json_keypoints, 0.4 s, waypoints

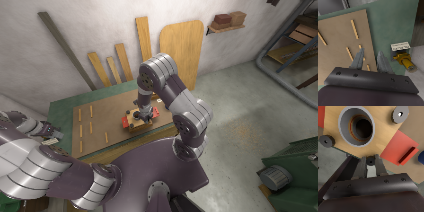R 333 -68 939, 0 1 -100, 62 -79 -1, 26. L 406 466 994, 0 -1 -100, 37 93 0, 40. Base. Camera 7 -24 1618, 50 -20 -84, -37 -93 0
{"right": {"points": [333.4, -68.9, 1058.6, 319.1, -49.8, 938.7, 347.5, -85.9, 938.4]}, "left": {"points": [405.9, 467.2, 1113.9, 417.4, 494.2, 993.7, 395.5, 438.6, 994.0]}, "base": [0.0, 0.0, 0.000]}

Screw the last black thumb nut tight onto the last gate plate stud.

{"right": {"points": [333.3, -69.1, 1059.5, 309.6, -47.9, 939.9, 356.7, -86.6, 939.2]}, "left": {"points": [405.4, 467.0, 1113.3, 416.9, 494.0, 993.2, 395.0, 438.4, 993.5]}, "base": [-0.2, 0.0, 0.000]}
